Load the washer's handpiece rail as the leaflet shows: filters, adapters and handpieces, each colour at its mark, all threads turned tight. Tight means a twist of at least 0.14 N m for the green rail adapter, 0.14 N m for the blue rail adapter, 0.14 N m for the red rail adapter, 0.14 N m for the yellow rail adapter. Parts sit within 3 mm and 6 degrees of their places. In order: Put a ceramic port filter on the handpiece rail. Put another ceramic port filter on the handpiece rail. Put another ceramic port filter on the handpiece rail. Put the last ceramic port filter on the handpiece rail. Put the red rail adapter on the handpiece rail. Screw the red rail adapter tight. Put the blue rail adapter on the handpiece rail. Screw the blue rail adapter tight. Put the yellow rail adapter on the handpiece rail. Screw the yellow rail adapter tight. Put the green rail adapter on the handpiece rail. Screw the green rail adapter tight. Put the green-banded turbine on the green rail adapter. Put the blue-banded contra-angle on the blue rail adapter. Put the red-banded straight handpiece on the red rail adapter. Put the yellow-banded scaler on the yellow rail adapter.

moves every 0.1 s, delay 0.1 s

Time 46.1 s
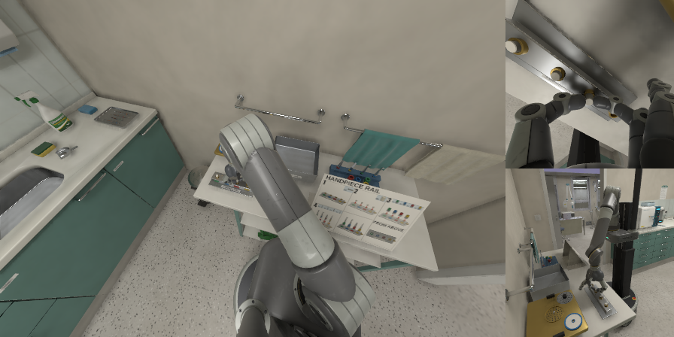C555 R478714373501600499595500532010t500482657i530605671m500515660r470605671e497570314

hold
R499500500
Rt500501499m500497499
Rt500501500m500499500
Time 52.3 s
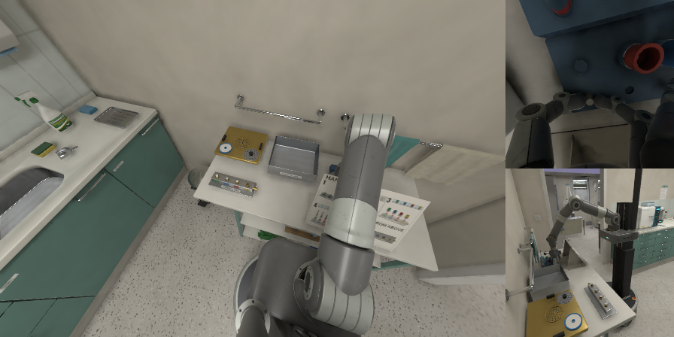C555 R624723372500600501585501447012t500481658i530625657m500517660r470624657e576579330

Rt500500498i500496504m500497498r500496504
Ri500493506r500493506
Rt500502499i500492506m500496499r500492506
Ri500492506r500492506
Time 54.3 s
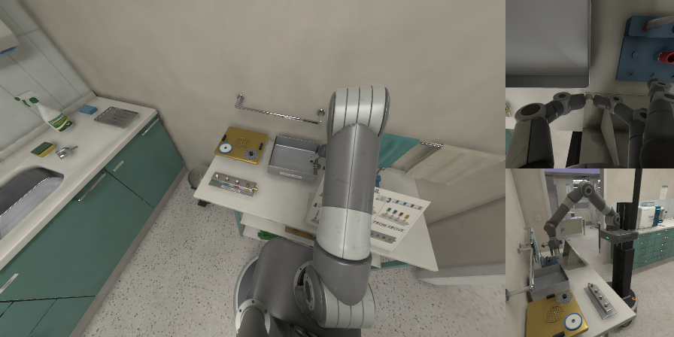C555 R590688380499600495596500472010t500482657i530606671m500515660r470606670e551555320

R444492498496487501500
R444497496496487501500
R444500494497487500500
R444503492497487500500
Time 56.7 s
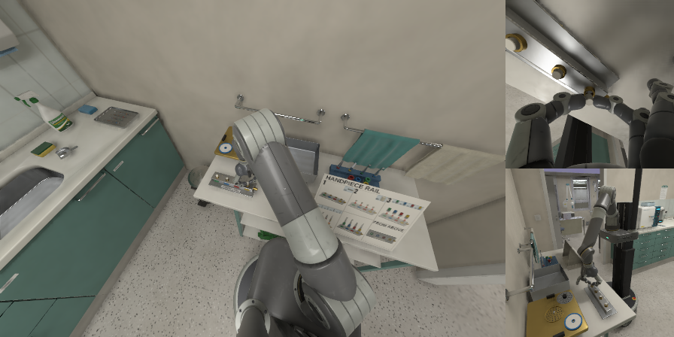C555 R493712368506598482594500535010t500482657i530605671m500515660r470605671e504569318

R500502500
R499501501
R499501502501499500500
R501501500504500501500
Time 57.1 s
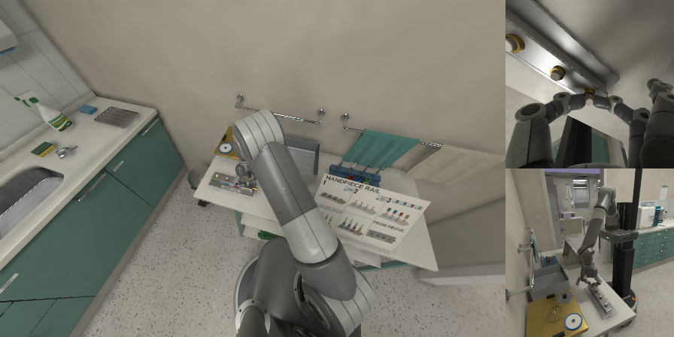C555 R493713369506598482594500535010t500482657i530605671m500515660r470605671e503570318

R502501499508500503500
R500501498511500504500
R500501497512500505500
R500500498508500503500
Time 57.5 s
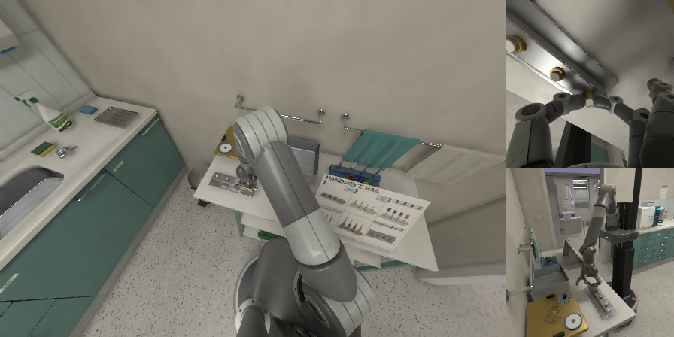C555 R493714369502600495593500536010t500482657i530605671m500515660r470605671e505564315

R501500499503500501500
hold
R500500500
Rt500501500m500497499
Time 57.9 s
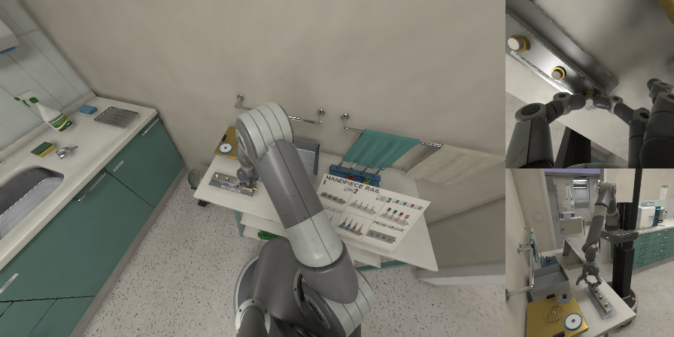C555 R493714368500600500593500536010t500482657i530605671m500515660r470605671e506563314

Rm500499500
R500501500t500499500m500501500
Rt500498500m500502500
Rt500496500m500504500
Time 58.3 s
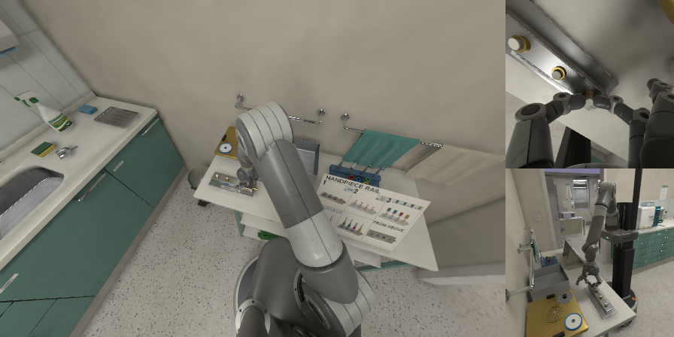C555 R493714369500600500593500536011t500481658i530605671m500515660r470605671e506563314

R500500500t500495500m500505500
R500499500t500495500
R500498500t500497500i500504498m500503500r500504498
R501496500i500511493r500511493
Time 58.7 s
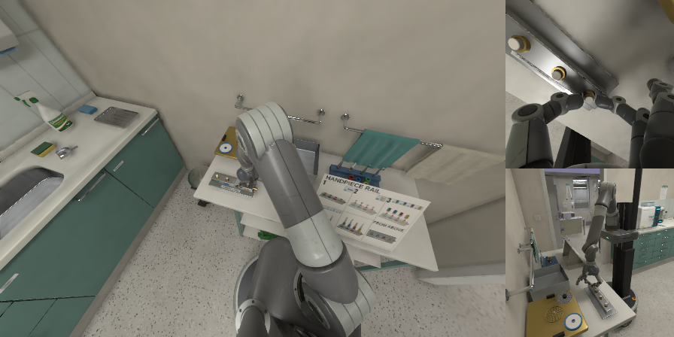C555 R493714368500600500593500536020t500477657i530605671m500520660r470605671e506563314

R501491500i500513491r500514490
R500484500i500513490r500512491
R500478499i500510493r500509492
R500475499r500506495
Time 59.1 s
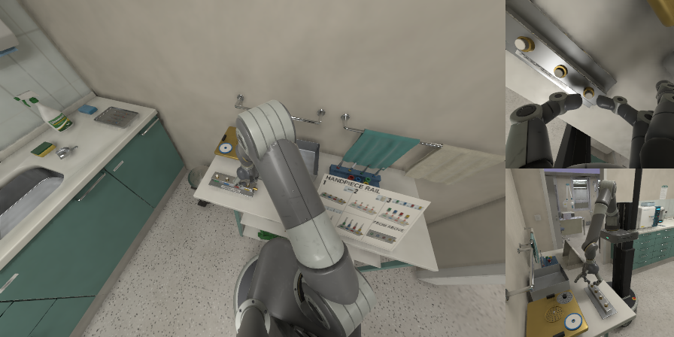C555 R493708368500600500593500536022t500476657i530619661m500521660r470619662e507558311

R500475500i500504497
R500478500r500502498
R500487500
Rr500501499
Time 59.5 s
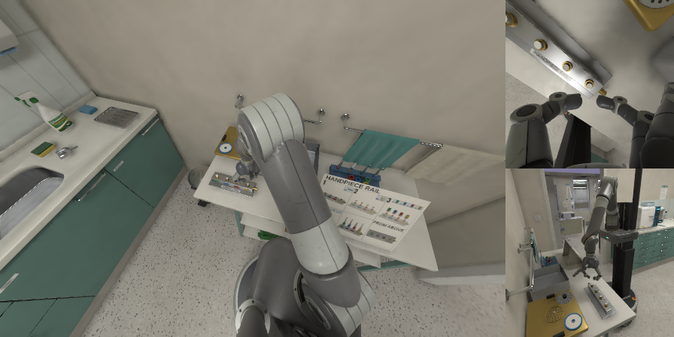C555 R493698368500600500593500536022t500476657i530625657m500521660r470624658e508553307

Rr500501499
hold
Rt500500501m500501501
Rt500493509i500495504m500508507r500496504
Rt500473519i500485511m500530518r500485511
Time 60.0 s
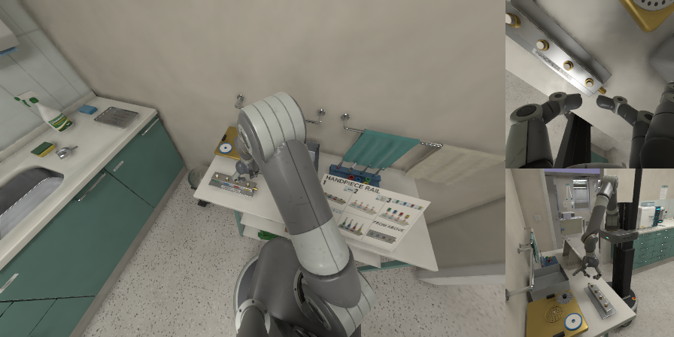C555 R493698368500600500593500536023t500475658i530625657m500521660r470624657e508553307

Rt500447520i500477516m500547519r500474518
Rt500444511i500473516m500554511r500475516
Rt500456501i500479511r500479511
Rt500476496
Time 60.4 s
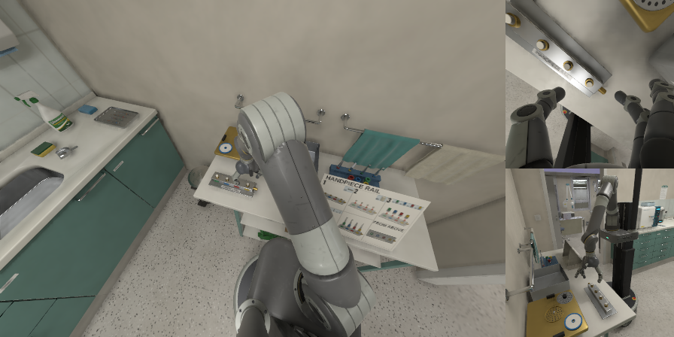C555 R493698368500600500593500536110t500433680i530604672m500566681r470603673e508553307

Rt500488497m500511498
hold
R502499501t500502499i500495500m500498498r500495500
R507493504500496500500t500511499i500487500m500489499r500488500
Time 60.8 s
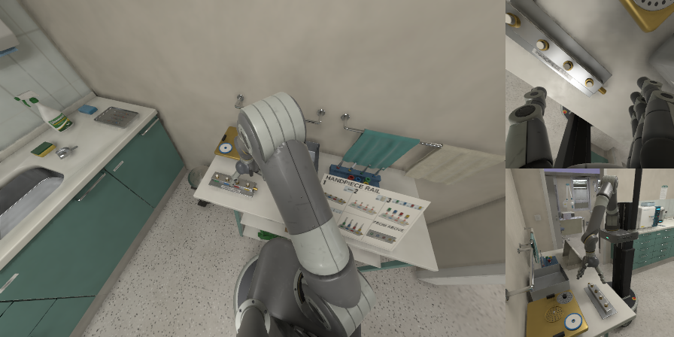C555 R493698368500600500593500536152t500408676i530591678m500589679r470591678e508553307

R514485509500492500500t500511500i500487501r500488500
R524480513500486500500t500510500i500488500m500489500r500489500
R532479516500480499500t500508500i500488500m500488500r500489500
R540479517501475499500t500507500i500489500m500488500r500489500
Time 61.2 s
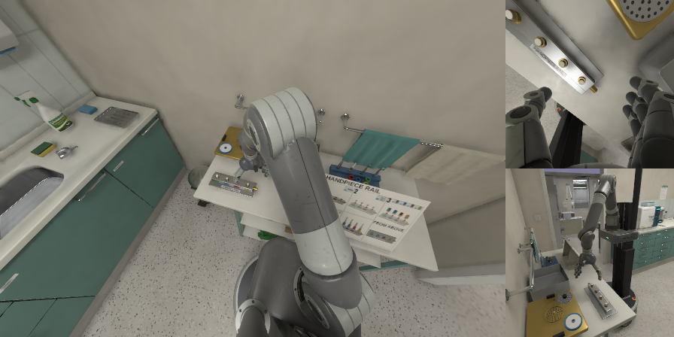C555 R501692373500600500586500551131t500420676i530575678m500575678r470576678e517549307

R544478516501471499500t500506500i500489500m500488500r500489500
R546479514500469499500t500507499i500489500m500488500r500489500
R546481512500469499500t500508499i500489500m500488500r500489500
R544484509500469500500t500509499i500489500m500488500r500489500
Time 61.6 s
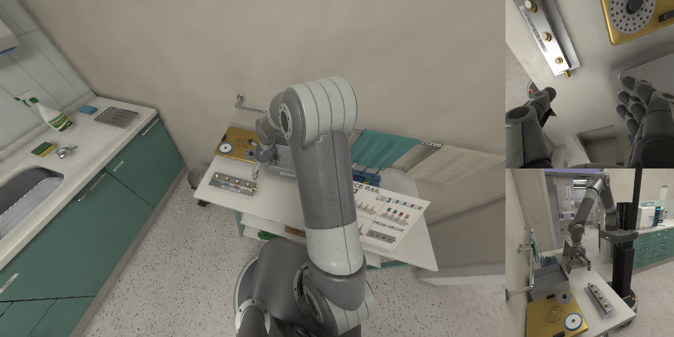C555 R518683379501600502560498580112t500427677i530563678m500562678r470564678e528546308

R543486506500469500500t500509500i500488500m500488500r500489500
R542487505501469500500t500510500i500488500m500488500r500489500
R542489504501469500500t500511500i500488500m500488500r500488500
R542490502501468499500t500511500i500488500m500488500r500488500
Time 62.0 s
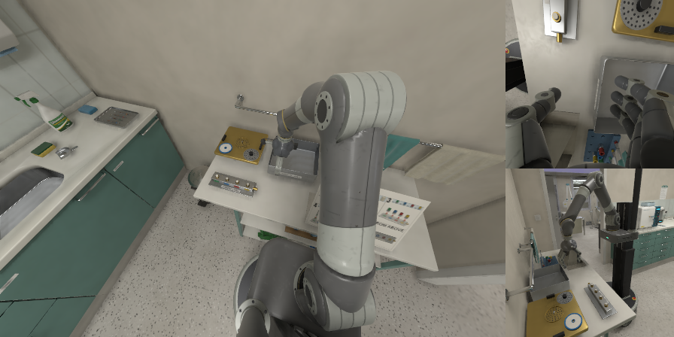C555 R539676383500600503510497599084t500438676i530548678m500546678r470549678e545542306

R542491501501469499500t500511500i500488500m500488500r500488500
R541493499500469500500t500511500i500488500m500489500r500488500
R540494499500468500500t500512500i500495500m500495500r500489500
R541496499501468500500t500512500i500494500m500495500r500494500
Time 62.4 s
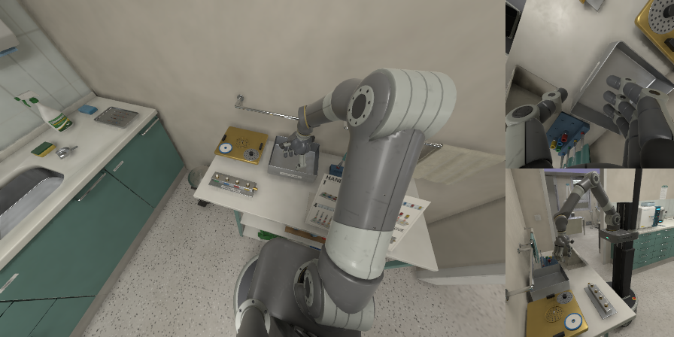C555 R558673383498600504463496593058t500450676i530534678m500532678r470535678e558541303

R541497497501469501500t500512500i500496500r500496500
R542498496500469501500t500512500m500498500
R542499496500468500500t500503499i500498499m500498499r500497499
R542502495501468500500t500510497i500493498m500494498r500493498
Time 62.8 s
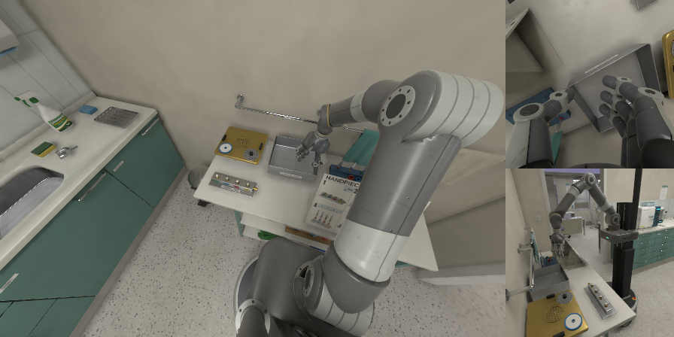C555 R576671382496600504424494564042t500464676i530529678m500529678r470530678e571542301

R543503495501469501500t500502500i500499500m500499500r500499500
R544505494500469501500t500509499i500497500m500497500r500497500
R545507494500469501500t500500501i500503501m500503501r500503501
R545510494500468501500t500501501
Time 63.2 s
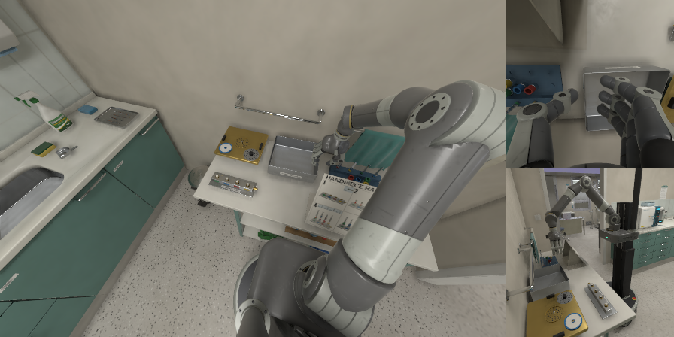C555 R595673379493600502403493521033t500469675i530526678m500526677r470526678e585547300

R546512494500468500500
R549516494500469500500
R550520496500469501500r500501500
R551525497500471501500
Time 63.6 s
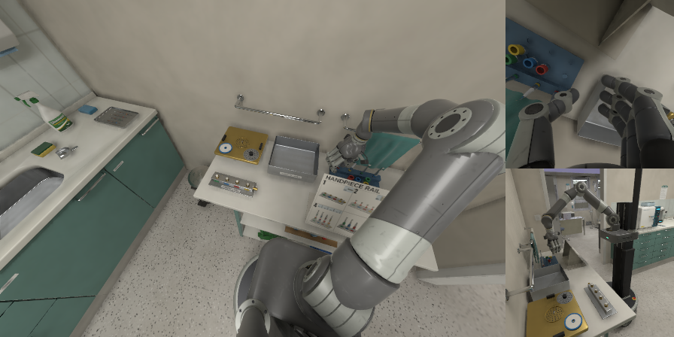C555 R616679377492600498404491473036t500469676i530528678m500528678r470528678e599557300

R548529500500474500500
R543532503500483499500
R538533505500492499500
R531531507
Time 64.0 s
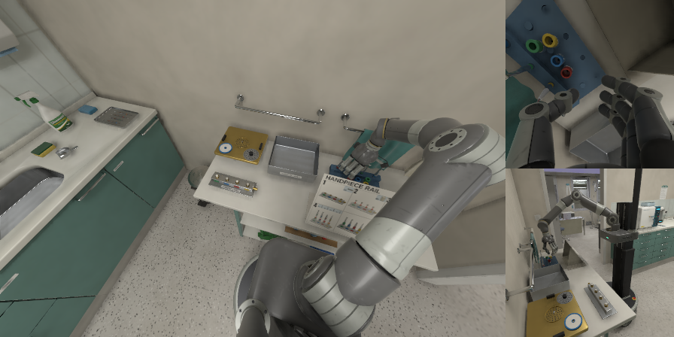C555 R636692377492599494418490444036t500469676i530529678m500528678r470529678e610573304

R524528509501499499500
R515523508
R508518506
R503510504
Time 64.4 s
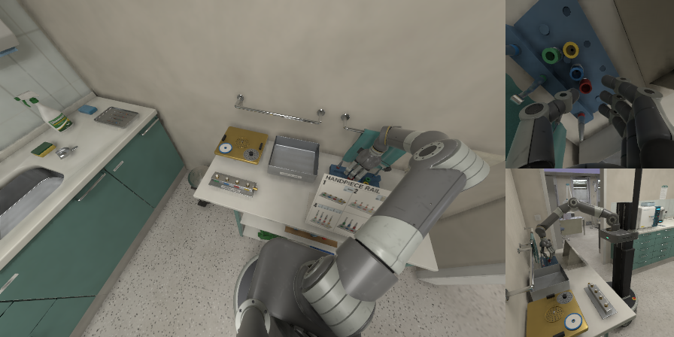C555 R645703380492599494419490442036t500469676i530529678m500528678r470529678e613583307

hold
hold
hold
R499506499500501500500t500501500
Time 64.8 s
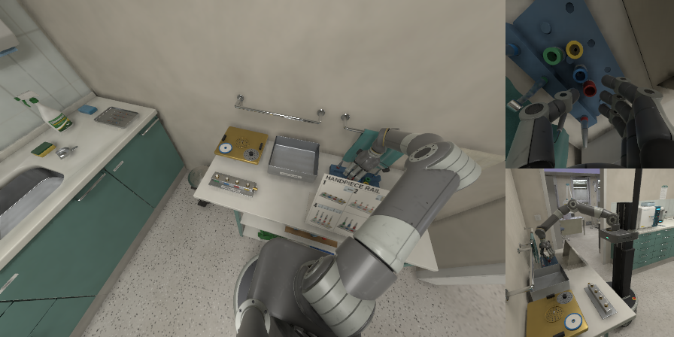C555 R646705381493600495419491443036t500469676i530529678m500528678r470529678e614585308

R499512499t500504499i500498500m500499500r500498500
R499514500t500501500i500500501m500501500r500499500
R500512500i500499500m500499500r500499500
R500507500
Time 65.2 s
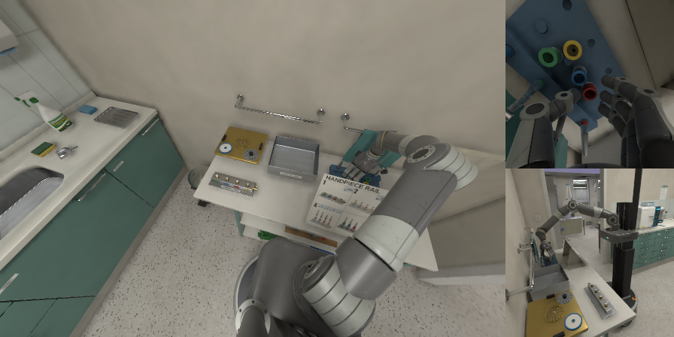C555 R646710380492600495418491443034t500471676i530528678m500528678r470528678e614588309

hold
hold
hold
Rt500505500i500495500m500496500r500495500
hold
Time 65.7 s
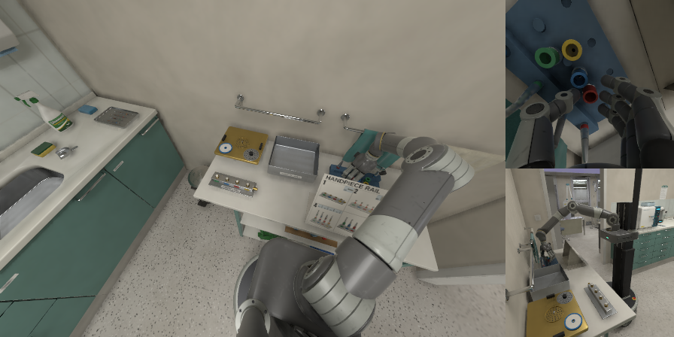C555 R646711381492600495418491443034t500470676i530527678m500528678r470528678e615589309

Rt500505500i500495500m500496500r500495500
Rt500505500i500495500m500496500r500495500
Rt500504500m500496500r500496500
Rt500502500i500499500m500499500r500499500
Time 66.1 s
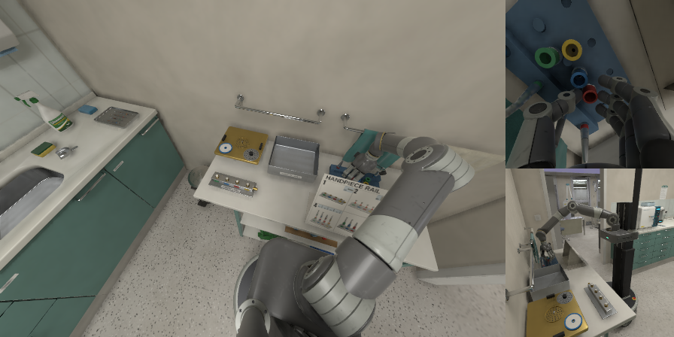C555 R646711381492600495418491443025t500476676i530521678m500524678r470522678e614589309

Rt500504498i500499499m500498499r500499499
Rt500507497i500498499m500496498r500498499
R500495500
R500485499t500507498i500497499m500493498r500497499
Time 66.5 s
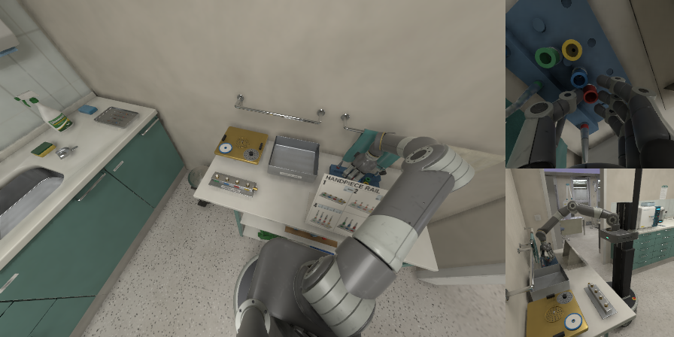C555 R646711380492600495418491443024t500478675i530519677m500525678r470519677e614588309

R495474497m500492498
R487468494
R476465493
R466464495m500491498
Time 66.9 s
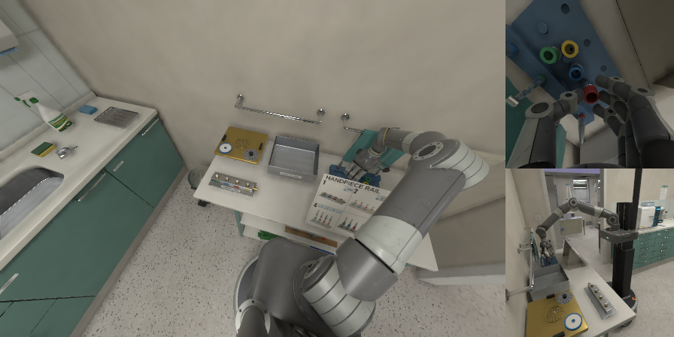C555 R642700379493600495418491443023t500479675i530517677m500525678r470517677e611576305

R457467500499498501500
R451472504499495501500
R448478507499493501500
R446483508499492500500
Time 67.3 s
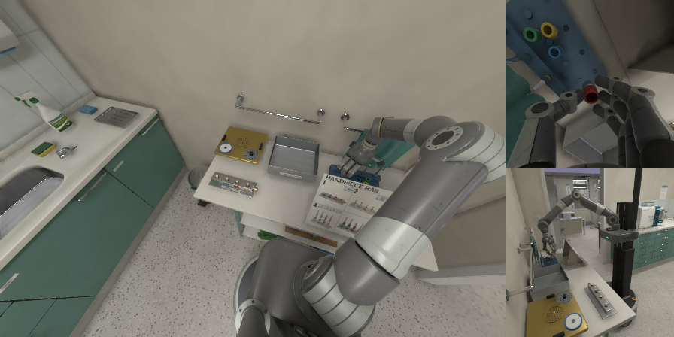C555 R625687379493600495420491440023t500479675i530517677m500525678r470517677e604565303

R445487508500491500500
R444491508500490501500
R443494507499490501500
R443497507499490500500
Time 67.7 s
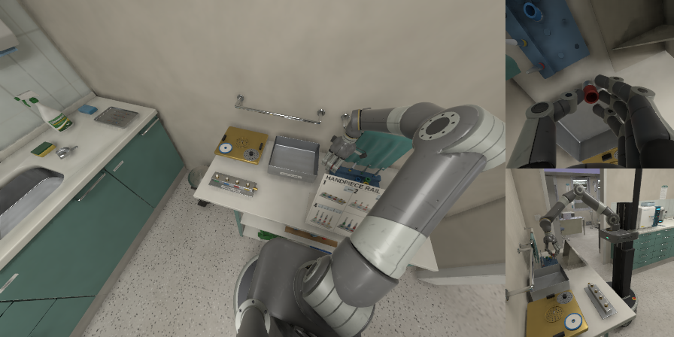C555 R598681382494600494430491429023t500479675i530517677m500525678r470517677e592557306

R442498506500489501500
R443499504500488501500
R444501503500488500500
R443503502500489500500
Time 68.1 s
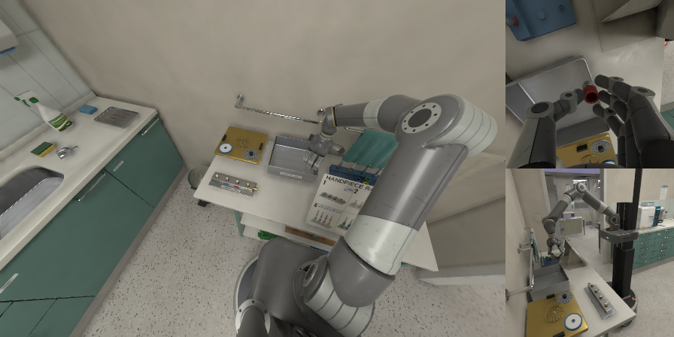C555 R576680384494600492442491419023t500479675i530517677m500525678r470517677e586555309

R443505501500489501500
R443505499500488501500
R444506498500488500500
R443506497500488500500
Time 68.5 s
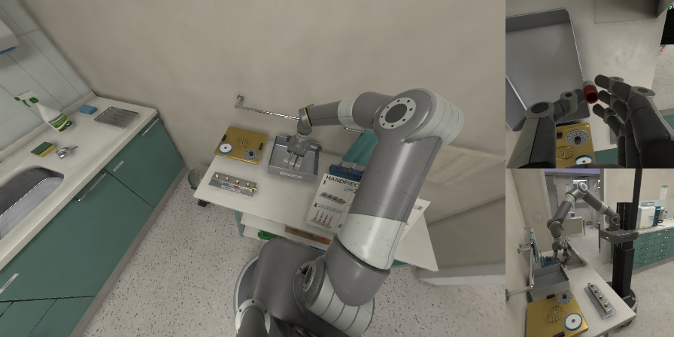C555 R548683385496600491459490409023t500479675i530517677m500525678r470517677e574556315

R443507496500488500500
R444508495501489500500
R444509494501489501500
R444509493500489501500
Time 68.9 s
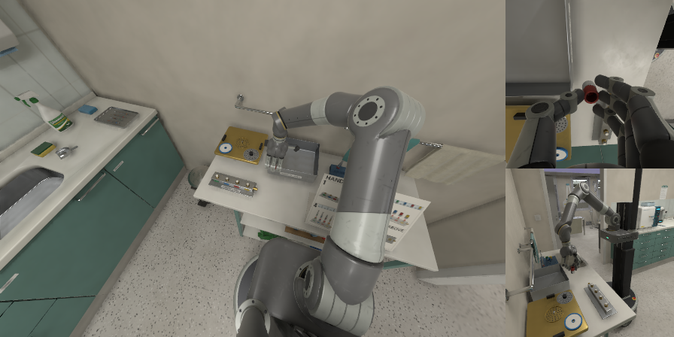C555 R523686383498600491476491403023t500479675i530517677m500525678r470517677e563558321

R445509492500490500500
R445510490500491500500
R446510490500491500500
R449511489500492501500
